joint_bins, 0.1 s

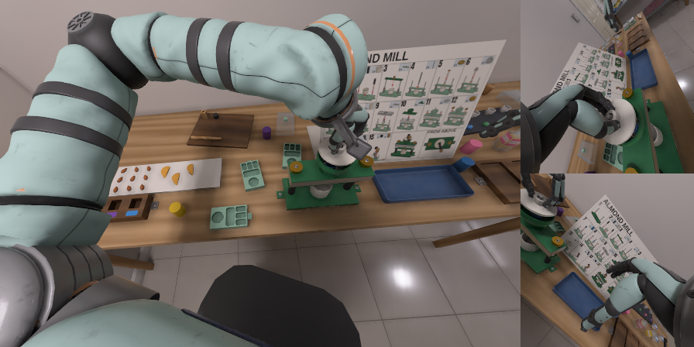R joints 97 108 -67 127 120 -70 43, 443 -294 241, 0 0 -100, 92 39 0, 81, tips 13 -10 103, 20 88 104, 5 89 105. L joints 108 45 -69 120 95 -87 93, 435 -45 203, 3 -2 -100, -80 60 -4, 15, tips 14 -27 103, 20 -55 105, 5 -55 104. Torso joints 185. Base. Head 17 46. Camera 171 22 470, 51 21 -84, 29 -96 -6

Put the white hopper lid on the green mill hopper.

128 128 128 128 128 128 128 255 128 128 128 128 128 128 128 128 128 126 127 127 129 125 129 129 1 128 128 128 128 128 128 128 128 128 128 128 128 128 128 128
